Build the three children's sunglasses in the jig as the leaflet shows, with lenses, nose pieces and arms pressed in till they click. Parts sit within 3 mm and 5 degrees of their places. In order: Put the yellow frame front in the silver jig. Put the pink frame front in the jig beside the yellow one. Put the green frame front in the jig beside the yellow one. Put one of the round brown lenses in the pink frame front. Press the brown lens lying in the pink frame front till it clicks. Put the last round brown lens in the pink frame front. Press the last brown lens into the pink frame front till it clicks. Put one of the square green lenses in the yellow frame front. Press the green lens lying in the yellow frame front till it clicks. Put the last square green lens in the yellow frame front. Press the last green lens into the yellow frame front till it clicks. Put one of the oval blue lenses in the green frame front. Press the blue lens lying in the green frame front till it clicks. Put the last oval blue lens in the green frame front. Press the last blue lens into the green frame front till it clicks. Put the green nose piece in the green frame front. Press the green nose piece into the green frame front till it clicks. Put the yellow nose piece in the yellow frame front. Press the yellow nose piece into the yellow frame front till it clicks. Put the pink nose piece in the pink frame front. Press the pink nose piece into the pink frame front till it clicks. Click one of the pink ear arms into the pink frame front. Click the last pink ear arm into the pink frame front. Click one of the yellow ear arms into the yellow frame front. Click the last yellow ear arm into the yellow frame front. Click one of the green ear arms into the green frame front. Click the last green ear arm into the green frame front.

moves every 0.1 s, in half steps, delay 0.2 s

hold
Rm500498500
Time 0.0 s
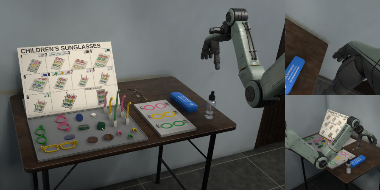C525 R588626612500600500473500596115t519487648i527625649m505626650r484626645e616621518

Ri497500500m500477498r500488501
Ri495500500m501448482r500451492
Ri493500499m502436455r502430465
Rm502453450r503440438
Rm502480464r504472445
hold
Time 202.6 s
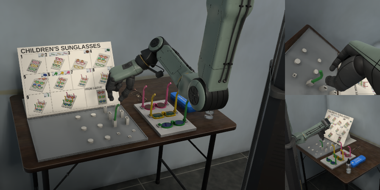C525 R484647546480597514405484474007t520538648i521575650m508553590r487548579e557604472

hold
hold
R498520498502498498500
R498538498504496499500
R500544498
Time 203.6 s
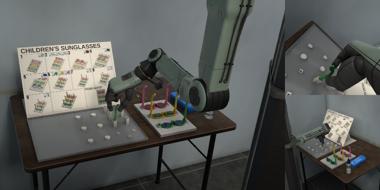C525 R484658546480597515405484472007t520538648i521575650m508553590r487548579e557604472

hold
Rt500502500i500498500
Rt500504500i500497500
Ri500497500
Rt500504500i501496500
Rt500503500
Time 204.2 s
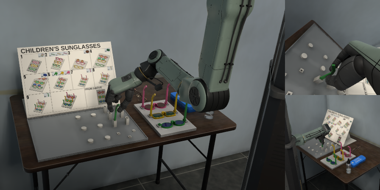C525 R484659546480597515405484472002t520541648i521572650m508553590r487548579e557604471

Rt500503500i501496500
Rt500503500i500497500
Rt500503500i500497500
Rt500504500i500496500
Rt500504499i500496499
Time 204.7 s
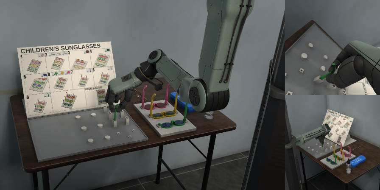C525 R484659546480597515405484472000t520545649i522568650m508553590r487548579e557604471

Rt501515494i502485494m500499497r500501498
Rt503526489i505475488m500499496r500500496
R500496500t504529487i506472486
R500488500m500500496r500500497
R500488500m500500496r500500497
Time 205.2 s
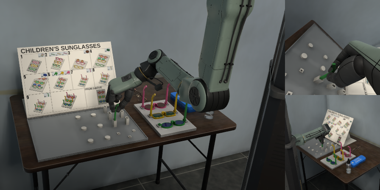C525 R484659546480597515405484472000t519548648i522565649m508552586r487549576e557604471

Rm500500496r500500497
Rm500500496r500501497
Rm500500496r500501497
hold
R500490500m500500497r500501497
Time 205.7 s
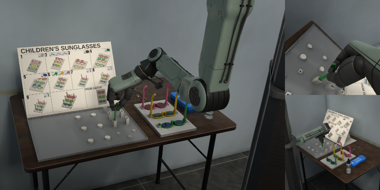C525 R484657546480597515405484472000t519548648i522565649m508552581r487549572e557604471

R500476500
R504456501m500501498r500501498
R510434501
R536432505498500498500m500502499r500501499
R576448508497500495500
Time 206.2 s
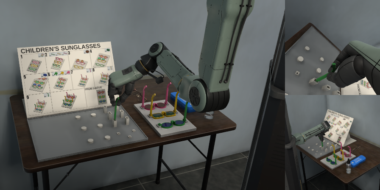C525 R485650546479597515405484472000t519548648i522565649m508553577r487550568e557604471

R606476511495500493500
R616506510495500493500
R616526510495500493500
R612534509495500491500
R594532507495500491500
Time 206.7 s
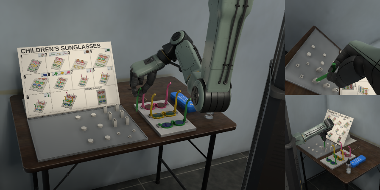C525 R509642548483598513405487473000t519548648i522565649m508555576r487551568e558604470

R568528505
R542522504497500494500
R520514503
R506508501
hold
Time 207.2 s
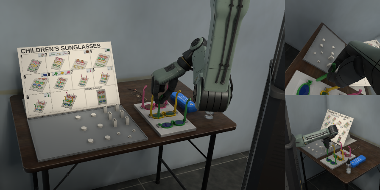C525 R528650549487599510404490473000t519548648i522565649m508555576r487551568e559604472

hold
hold
R507512491499500504500
R514522484499500506500
R510520487
R503512496500498502500
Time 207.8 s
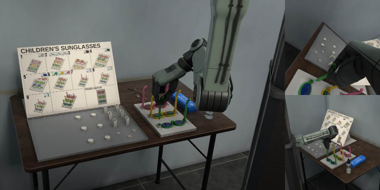C525 R529652548486599509404489473000t519548648i522565649m508555576r487551568e559604470

R500512500
R500514500500500500500
R500510500
hold
hold
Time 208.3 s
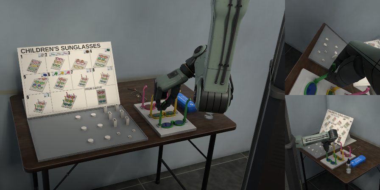C525 R530656547484598509405487473000t519548648i522565649m508555576r487551568e559604470

R500506500
R500514500
R500518498
R500522498
R500522498
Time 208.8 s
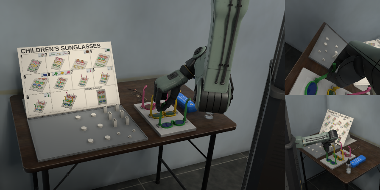C525 R530656547484598509405487473000t519548648i522565649m508555576r487551568e559604470

hold
hold
R500512500500500500500t502514495i503485494
R502504500t500499500i500499500
R500504500i500501500
Rt500499500
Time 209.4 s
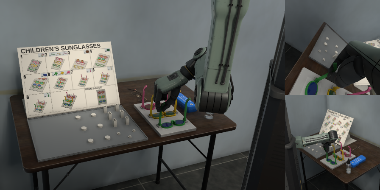C525 R530657547483598510405487473000t519549647i522567650m508555576r487551568e559604470

R500504498
Rt500499500i500500499
Rt500495500i499504500m500500501r500500501
Rt501492501i499507500m500501504r500498506
Rt501492501m500498508r500499506
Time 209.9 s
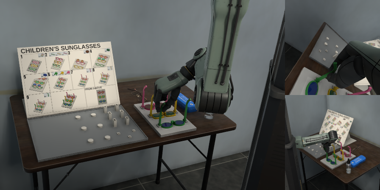C525 R530657547484598510405487473000t518547647i522568650m508555576r487551568e559604470

R500496500t501496501i500502500m500496507r500499506
R500482500500502500500t501495500i500503500m499498507r500499506
R502464500500506500500t500493500i499506500m499500506r500499505
R502440500500514500500t500490500i498509500r500499504
R500422500500524500500t500489500i498511500
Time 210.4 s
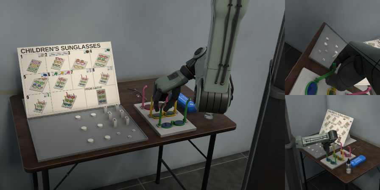C525 R530656547484598510405487473006t519538648i521575650m508551585r487549575e559604469

R498412500500532500500t500489500i499511500m500500501
R498412498500534500500t500489500i499511500
R498430498500528500500t500488500i500511500
R498452500500520500500t500489500i500510500
R498472502500512502500
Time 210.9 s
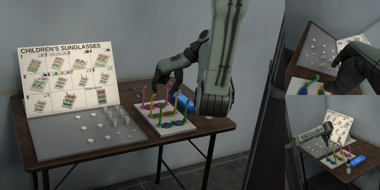C525 R531633547487598514401487499032t519521648i519592650m508552589r487548579e558604462

R500488502500506502500
R500496500
hold
hold
hold
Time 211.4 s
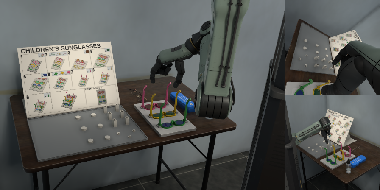C525 R530627547488598515401487507045t519512648i519600650m508552589r487548579e558604461

R514500512500502500500
R533498525500506500500
R551496541500512500500
R566496552500516498500
R578494561500518498500
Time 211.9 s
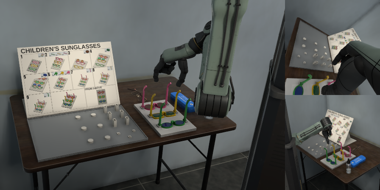C525 R535627551488598515401486510046t519512648i519600650m508552589r487548579e558604464

R584494564500518500500
R582496564500518498500
R576500561500516498500
R558502546500514498500
R540504532500510498500
